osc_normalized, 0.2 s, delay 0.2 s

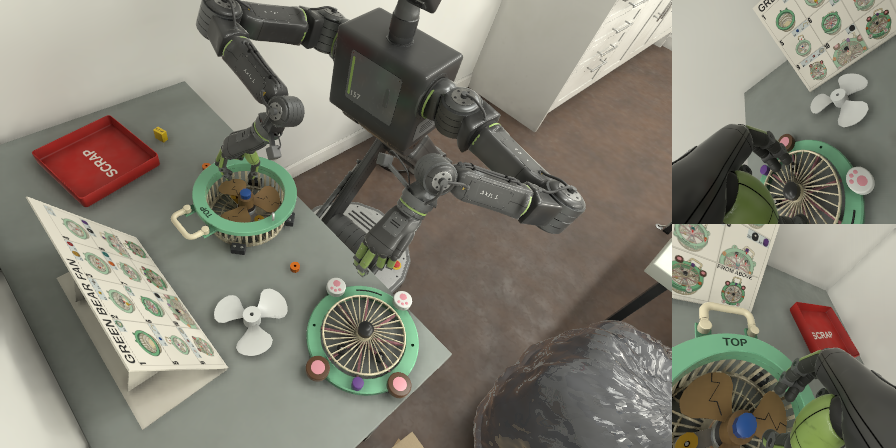R 468 -83 148, -1 -2 -100, 70 -71 1, 37, tips 15 21 125, 24 73 125, 7 73 126, -10 40 66, -21 39 60. L 440 317 198, 1 0 -100, -100 0 -1, 54, tips 15 -12 124, 24 -81 125, 6 -81 125, -10 -40 66, -21 -39 60. Base. Camera 921 536 962, -50 -35 -79, -68 72 12

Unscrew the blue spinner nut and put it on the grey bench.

[0.001, 0.034, -0.028, 0.004, -0.001, -0.023, 0.22, 0.000, 0.000, 0.000, 0.000, 0.000, 0.000, 0.000, 0.000, 0.000, 0.000, 0.000, 0.000, 0.000, 0.000, 0.000, 0.000, 0.000, 0.000, 0.000, 0.000, 0.000, -0.12, 0.000, 0.000, 0.000, 0.000, 0.000, 0.000, 0.000, 0.000, 0.000, 0.000, 0.000, 0.000, 0.000, 0.000, 0.000, 0.000, 0.000, 0.000]
